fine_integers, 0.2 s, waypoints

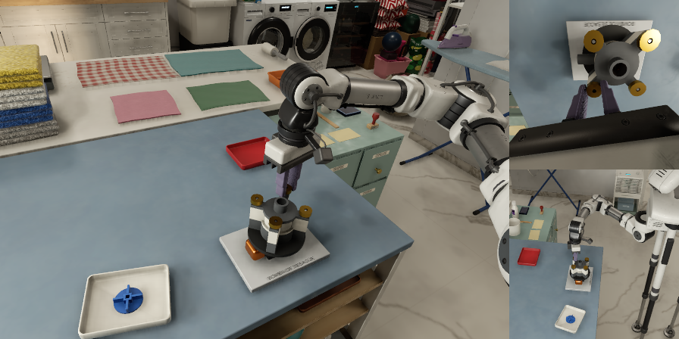R 621 148 144, 0 0 -100, -27 96 0, 23. Base. Camera 189 476 582, 70 -40 -60, -45 -89 7
62130,14785,14361,4214,-31097,19,2296,0,0,0

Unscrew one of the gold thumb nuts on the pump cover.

62278,14790,14361,12099,-28899,-71,0,-12,13,1
